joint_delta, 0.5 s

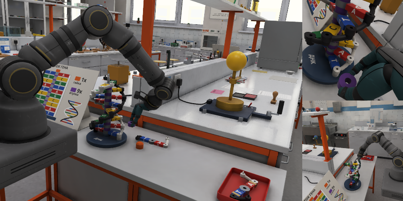R joints 21 47 -16 91 57 72 -102, 450 -105 122, -29 30 -91, 72 70 0, 12, tips 12 22 105, 13 56 105, 5 37 58. Torso joints 574. Base. Camera -341 -646 487, 83 49 -27, 52 -85 7

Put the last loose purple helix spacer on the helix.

R445302460476443617707488t502516495i502484495m500500497 B500500500
